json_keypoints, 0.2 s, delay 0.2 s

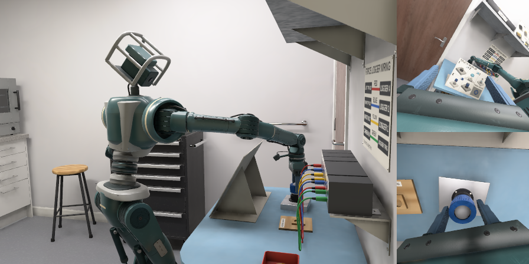R 560 -451 87, 1 0 -100, 67 74 0, 64. L 406 259 392, 46 -89 -7, -81 -45 36, 110. Base. Camera -671 -1395 528, 59 80 -12, 80 -60 -3
{"right": {"points": [559.4, -451.7, 207.0, 532.0, -482.6, 86.8, 588.0, -420.2, 87.2]}, "left": {"points": [350.7, 365.5, 400.5, 353.0, 229.9, 415.7, 458.9, 288.7, 368.6]}, "base": [0.0, 0.0, 0.000]}

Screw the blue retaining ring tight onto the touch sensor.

{"right": {"points": [559.1, -452.0, 207.0, 546.0, -467.0, 86.9, 573.3, -436.7, 87.1]}, "left": {"points": [350.7, 365.4, 400.6, 352.9, 229.8, 415.8, 458.8, 288.6, 368.6]}}
